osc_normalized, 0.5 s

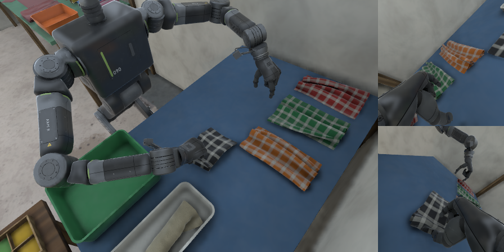R 471 -54 45, 0 16 -99, 0 99 16, 23, tips 15 20 124, 15 73 125, 6 43 73, -10 40 65, -21 39 59. L 519 343 101, 0 0 -100, -97 26 0, 47, tips 15 -4 124, 15 -89 125, 6 -43 74, -10 -40 66, -21 -39 60. Base. Camera 779 -311 740, -48 39 -79, 74 66 -12

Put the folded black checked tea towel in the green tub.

[0.002, -0.001, -0.134, 0.007, 0.000, -0.001, 0.47, 0.000, -0.008, 0.001, 0.000, 0.015, 0.000, 0.000, 0.005, 0.007, 0.001, -0.003, 0.007, 0.000, 0.000, 0.000, 0.000, 0.000, 0.000, 0.000, 0.000, 0.000, 0.02, 0.000, 0.000, 0.000, 0.000, 0.000, 0.000, 0.000, 0.000, 0.000, 0.000, 0.000, 0.000, 0.000, 0.000, 0.000, 0.000, 0.000, 0.000]
